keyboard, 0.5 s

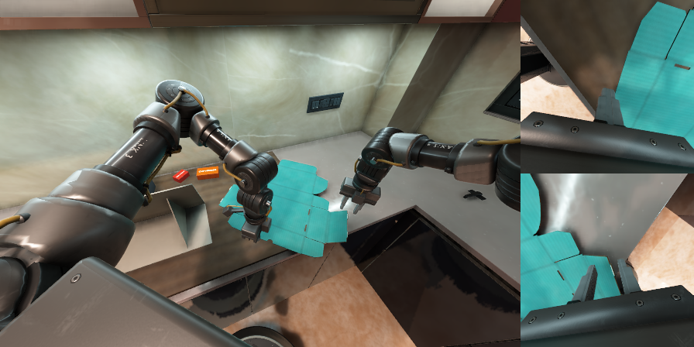R 331 529 396, -2 100 1, 89 2 -46, 36. L -13 556 296, 0 100 0, 36 0 93, 0. Base. Head 22 42. Camera 615, 0 67 74, 100 0 0

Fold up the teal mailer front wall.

R> a114 f8 w27 e45 j10 L> d1 f10 s1 e1
